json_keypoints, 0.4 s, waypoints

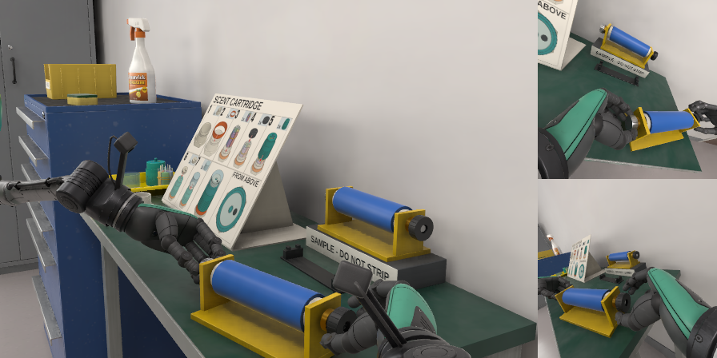R 459 -410 60, 14 87 -48, 94 5 35, 43, tips 15 18 125, 23 76 126, 6 76 125, -10 41 63, -22 39 58. L 455 -157 59, -4 -87 -50, -98 -5 17, 24, tips 15 -26 124, 22 -65 126, 4 -64 125, -12 -58 122, -27 -60 109. Base. Camera 5 -769 342, 67 72 -20, 73 -68 0
{"right": {"points": [442.3, -514.1, 117.2, 429.2, -411.6, 48.5, 488.5, -408.7, 70.8], "thumb": [15.1, 17.6, 124.5], "index": [23.4, 75.9, 125.7], "middle": [6.3, 76.2, 125.3], "ring": [-9.8, 40.9, 62.8], "little": [-21.8, 39.3, 58.1]}, "left": {"points": [459.6, -53.3, 118.4, 433.4, -158.4, 62.3, 476.3, -156.1, 55.0], "thumb": [14.8, -25.9, 124.0], "index": [21.6, -64.7, 126.2], "middle": [3.5, -64.2, 125.1], "ring": [-12.3, -57.8, 121.8], "little": [-27.2, -59.7, 109.2]}, "base": [0.0, 0.0, 0.000]}

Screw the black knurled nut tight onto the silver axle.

{"right": {"points": [408.9, -515.0, 83.2, 443.0, -409.6, 27.2, 471.7, -407.9, 84.1], "thumb": [14.4, 17.0, 124.5], "index": [23.9, 76.3, 125.7], "middle": [6.3, 76.0, 125.3], "ring": [-9.8, 40.7, 65.3], "little": [-21.2, 39.3, 59.2]}, "left": {"points": [460.0, -54.0, 118.6, 439.7, -158.3, 61.1, 468.6, -157.0, 56.0], "thumb": [15.2, -53.8, 114.1], "index": [19.6, -44.1, 118.9], "middle": [3.9, -56.0, 121.9], "ring": [-12.3, -57.7, 121.8], "little": [-27.3, -59.6, 109.3]}, "base": [-0.1, -0.7, 0.000]}
